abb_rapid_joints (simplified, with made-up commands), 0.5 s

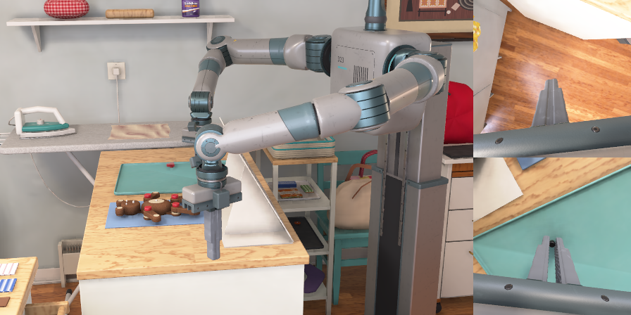R joints 86 70 -111 122 -106 69 20, 452 -390 38, 0 0 -100, 58 -81 0, 11. L joints 90 34 -104 62 -83 77 -54, 755 329 110, 0 0 -100, -99 -15 0, 0. Torso joints 795. Base. Camera 1329 1539 736, -44 -85 -29, -89 46 -1
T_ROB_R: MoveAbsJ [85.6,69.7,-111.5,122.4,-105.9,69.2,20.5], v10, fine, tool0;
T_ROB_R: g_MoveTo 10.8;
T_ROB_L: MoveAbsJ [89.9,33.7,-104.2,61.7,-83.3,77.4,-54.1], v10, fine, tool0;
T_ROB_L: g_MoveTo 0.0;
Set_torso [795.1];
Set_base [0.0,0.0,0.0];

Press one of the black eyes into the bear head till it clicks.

T_ROB_R: MoveAbsJ [88.9,60.5,-107.5,102.3,-95.0,71.9,7.3], v300, fine, tool0;
T_ROB_R: g_MoveTo 0.0;
T_ROB_L: MoveAbsJ [89.5,33.7,-104.3,61.6,-83.4,77.1,-54.1], v10, fine, tool0;
Set_torso [799.1];
Set_base [0.0,0.1,0.0];
